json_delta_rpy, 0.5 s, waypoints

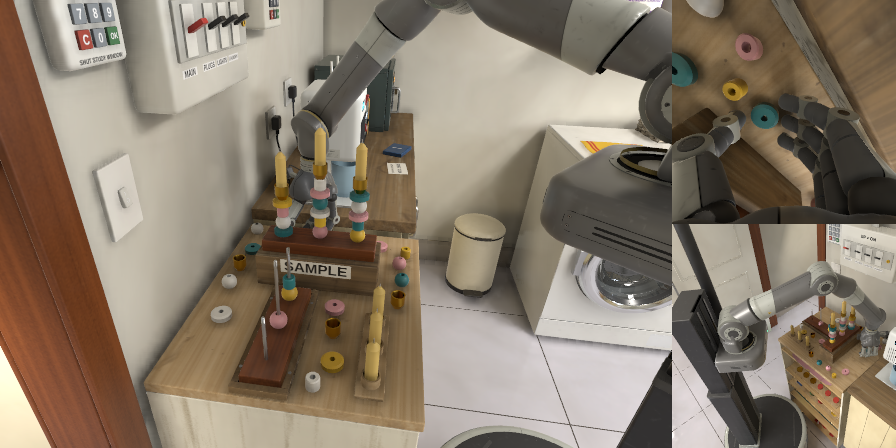R 679 160 27, 0 5 -100, -1 -100 -5, 48, tips 0 -65 176, 30 2 172, 0 6 175, -30 2 172. Base. Camera -44 728 564, 65 -59 -48, -66 -75 2

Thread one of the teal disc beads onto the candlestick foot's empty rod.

{"arm": {"position": {"x": -0.1, "y": 0.1, "z": -7.9}, "rotation": {"roll": 0.0, "pitch": -0.1, "yaw": 0.0}, "grip": 0.27, "thumb": {"thumb_x": 0.0, "thumb_y": 9.0, "thumb_z": 1.0}, "index": {"index_x": 0.0, "index_y": 0.4, "index_z": 0.2}, "middle": {"middle_x": 0.0, "middle_y": -2.7, "middle_z": -1.6}, "ring": {"ring_x": 0.0, "ring_y": 0.4, "ring_z": 0.2}}}
